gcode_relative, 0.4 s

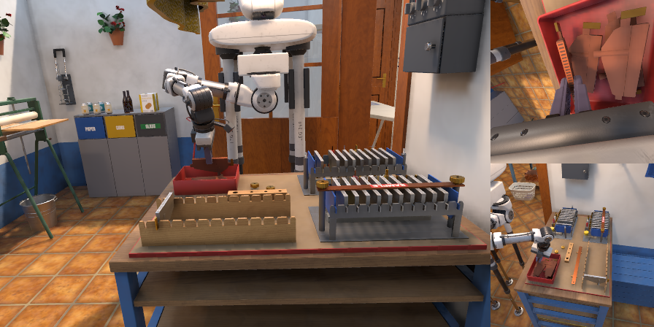R 524 -194 97, -34 -1 -94, 94 1 -34, 8. Base. Camera 1578 -3 391, -96 -6 -29, -5 100 -5

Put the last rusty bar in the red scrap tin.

G91 G1 X0.0 Y-0.4 Z-0.8 A0.0 B0.0 C0.0 S23.3
